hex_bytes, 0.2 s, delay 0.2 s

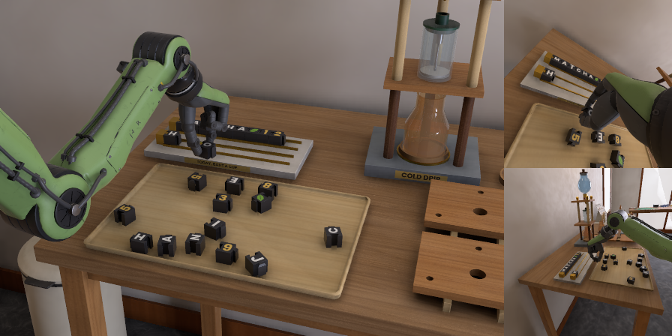R -86 528 1031, 3 100 -2, 55 1 84, 10, tips 15 28 124, 15 62 125, 7 45 63, -10 43 55. Base. Camera 596, 0 49 87, 100 0 0

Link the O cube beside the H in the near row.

9779128127E17F56E4FFF800800800800800800800800800800800800800800800
